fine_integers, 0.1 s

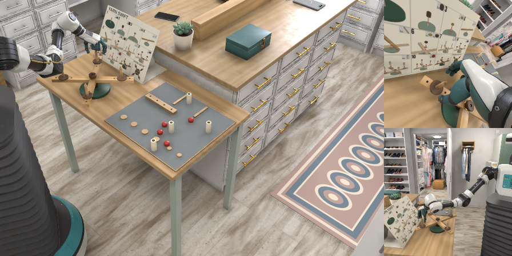R 509 -538 948, 6 -2 -100, -25 -97 1, 64, tips 15 7 124, 23 86 126, 6 87 126, -10 40 66, -22 39 59. Base. Camera -1351 -440 2088, 69 -24 -69, -31 -95 2
50886,-53791,94770,31015,-3985,933,6431,1458,731,12448,2349,8636,12551,596,8687,12575,-989,4044,6557,-2175,3905,5945,0,0,0

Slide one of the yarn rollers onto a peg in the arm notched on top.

49859,-55566,98771,31025,-3986,865,6447,1458,745,12449,2345,8631,12554,595,8682,12577,-996,4026,6486,-2158,3876,5940,-2,2,3
